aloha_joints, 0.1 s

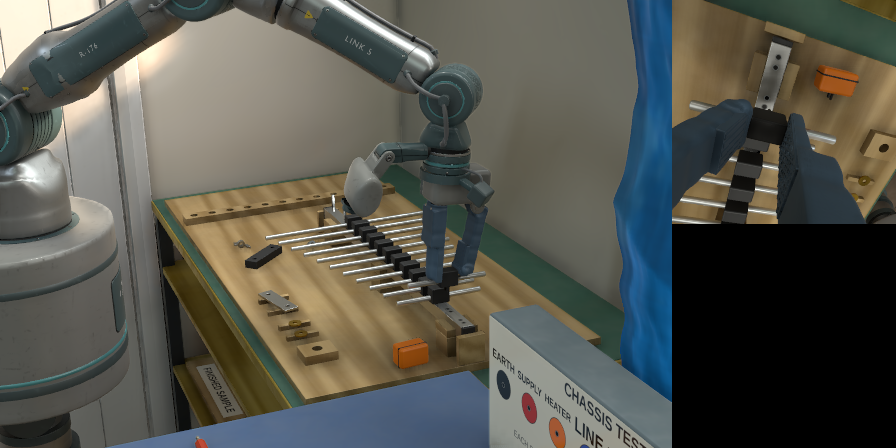R joints 31 53 67 -3 64 -127, 605 -362 123, -9 0 -100, -99 -13 9, 26. Torso joints 147. Base. Camera 177 -1748 707, 19 92 -33, 97 -22 -5
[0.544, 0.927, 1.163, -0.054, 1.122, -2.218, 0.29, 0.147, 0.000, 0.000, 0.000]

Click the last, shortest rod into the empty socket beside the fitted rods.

[0.544, 0.946, 1.165, -0.060, 1.096, -2.214, 0.19, 0.147, 0.000, 0.000, 0.000]
